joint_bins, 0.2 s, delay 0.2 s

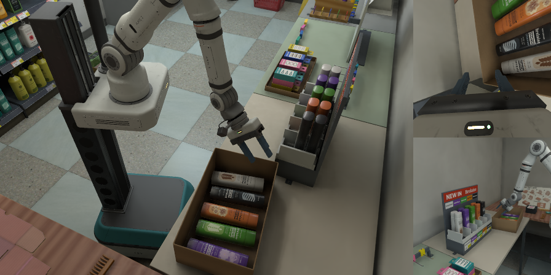R joints 23 36 130 18 -32 70, 550 -243 174, 58 -42 -70, -69 21 -69, 60. Torso joints 608. Base. Camera 456 -936 937, -8 70 -71, 99 11 -1

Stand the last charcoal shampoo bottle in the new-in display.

134 127 124 128 145 151 139 128 128 128 128
